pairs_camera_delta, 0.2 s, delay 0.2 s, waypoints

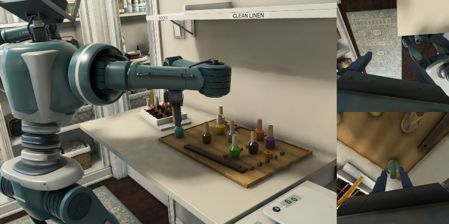R 37 33 1183, 8 95 31, -8 32 -95, 34. L -474 -163 1391, 7 94 32, 30 28 -91, 110. Base. Camera 483, -8 -95 -32

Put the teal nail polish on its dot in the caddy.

R: position x=+0 y=+0 z=+0 rotation rx=+0.1 ry=+0.0 rz=+0.0 | L: position x=+0 y=+0 z=+0 rotation rx=+0.0 ry=-0.7 rz=-0.1 | base forward=+0 left=+0 turn_left=+0.0
